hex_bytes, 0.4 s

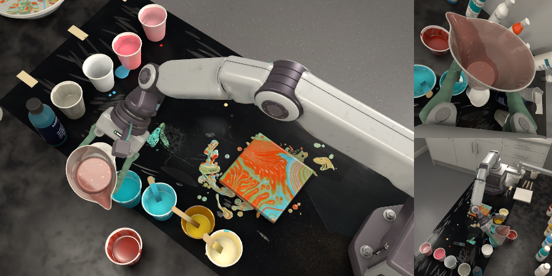R -211 786 307, -57 65 -51, -81 -33 49, 75. Camera 954, 0 90 43, 100 0 0

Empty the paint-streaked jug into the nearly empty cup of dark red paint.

5FA75751560381FC45452
